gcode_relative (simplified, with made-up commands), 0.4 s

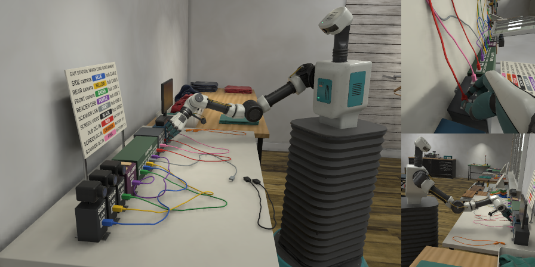R 729 -348 853, 60 -26 -76, 40 92 0, 0, tips 16 40 123, 15 61 126, 7 45 63, -10 43 56, -22 42 51. Base. Camera 1192 1078 1325, -39 -88 -28, -92 40 2

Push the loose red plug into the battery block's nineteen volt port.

G91 G1 X-0.7 Y1.2 Z3.8 A0.0 B0.0 C0.0 S10.1
M100 (thumb) -1.4 -15.7 3.4
M100 (index) -2.1 12.3 1.8
M100 (middle) 0.0 -0.5 4.6
M100 (ring) 0.2 -1.5 4.8
M100 (little) -0.4 -1.0 3.1
M100 (base) -0.3 0.1 0.0
